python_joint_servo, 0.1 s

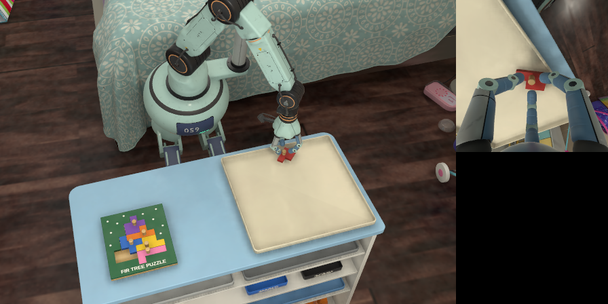R joints -40 18 122 -16 31 -61, 293 258 46, 1 0 -100, -40 92 0, 31, tips 0 -23 147, 20 12 147, -20 12 146. Torso joints 117. Base. Camera 1436 -276 1453, -63 18 -75, 27 96 1
arm.servo_j([-0.693, 0.314, 2.132, -0.272, 0.539, -1.064])
arm.gripper.move(0.031)
arm.move_thumb(0.000, -0.023, 0.147)
arm.move_index(0.020, 0.012, 0.147)
arm.move_middle(-0.020, 0.012, 0.146)
torso.move(0.117)
base.move(0.000, 0.000, 0.000)

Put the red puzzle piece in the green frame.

arm.servo_j([-0.690, 0.329, 2.126, -0.274, 0.530, -1.063])
arm.gripper.move(0.025)
arm.move_thumb(0.000, -0.018, 0.147)
arm.move_index(0.016, 0.010, 0.147)
arm.move_middle(-0.016, 0.010, 0.146)
